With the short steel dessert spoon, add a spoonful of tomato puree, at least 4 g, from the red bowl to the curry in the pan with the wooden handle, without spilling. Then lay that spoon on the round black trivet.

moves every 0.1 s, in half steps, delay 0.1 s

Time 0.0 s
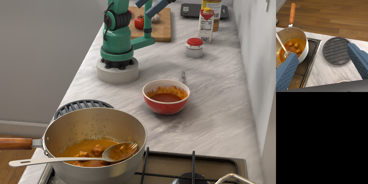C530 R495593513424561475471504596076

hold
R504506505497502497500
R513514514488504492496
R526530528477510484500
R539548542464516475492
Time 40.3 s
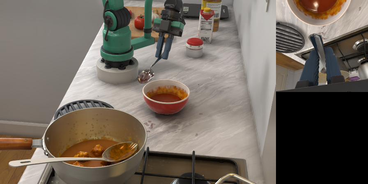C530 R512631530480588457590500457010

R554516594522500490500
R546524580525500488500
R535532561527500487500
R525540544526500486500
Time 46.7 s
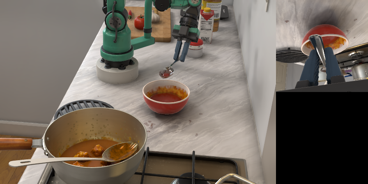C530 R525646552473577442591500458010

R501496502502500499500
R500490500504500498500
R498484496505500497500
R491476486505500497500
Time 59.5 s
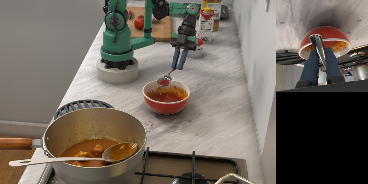C530 R524652549473576441591500458010

hold
R501496502
R501496502
R501496502
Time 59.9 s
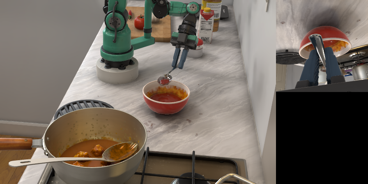C530 R524651550473576441591500458010

R501496502
hold
hold
hold
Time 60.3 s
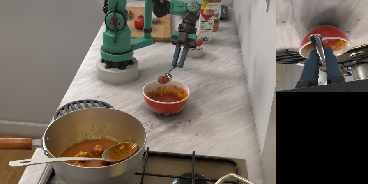C530 R524650550473576441591500458010

hold
hold
R501500502
R501498502
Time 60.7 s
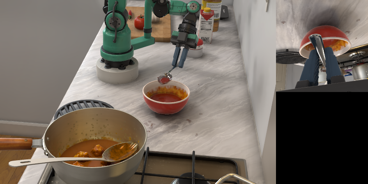C530 R524650550473576441591500458010

R503496503
R502494504
hold
R501496502
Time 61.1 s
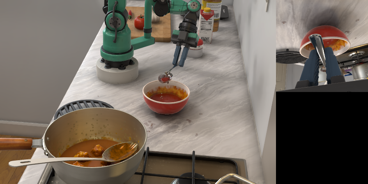C530 R524649550473576441591500458010

R501496502
R502494504
R502494504
hold
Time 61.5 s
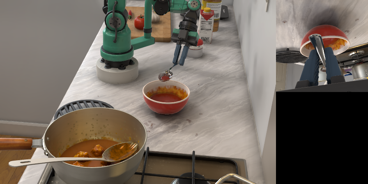C530 R525648551473576441591500458010

R501496502
R502496504
R502494504
hold
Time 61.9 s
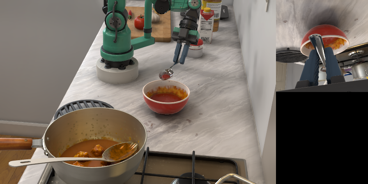C530 R525648552473576441591500458010

R501496502
R502496504
R502494504
R501494502
